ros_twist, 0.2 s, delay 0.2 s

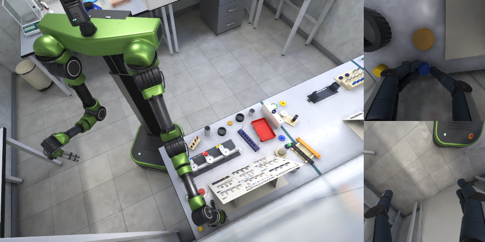R 445 -325 109, 0 0 -100, -15 99 0, 126, tips 0 -75 146, 12 74 147, -12 74 147. L 594 640 21, 13 5 -99, -37 93 0, 18, tips 0 20 146, 12 -15 147, -12 -16 147. Base. Camera 639 586 1218, -45 -19 -87, -22 97 -10

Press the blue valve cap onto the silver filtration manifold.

right_twist: {linear: {x: 0.000, y: 0.000, z: 0.000}, angular: {x: 0.00, y: 0.00, z: 0.00}}
right_gripper: {position: 0.126}
right_thumb: {thumb_x: 0.000, thumb_y: 0.000, thumb_z: 0.000}
right_index: {index_x: 0.000, index_y: 0.000, index_z: 0.000}
right_middle: {middle_x: 0.000, middle_y: 0.000, middle_z: 0.000}
left_twist: {linear: {x: -0.011, y: -0.038, z: 0.094}, angular: {x: 0.00, y: 0.00, z: 0.00}}
left_gripper: {position: 0.001}
left_thumb: {thumb_x: 0.000, thumb_y: -0.019, thumb_z: -0.005}
left_index: {index_x: 0.000, index_y: 0.009, index_z: 0.000}
left_middle: {middle_x: 0.000, middle_y: 0.009, middle_z: 0.000}
cmd_vel: {linear: {x: 0.000, y: 0.000}, angular: {z: 0.00}}
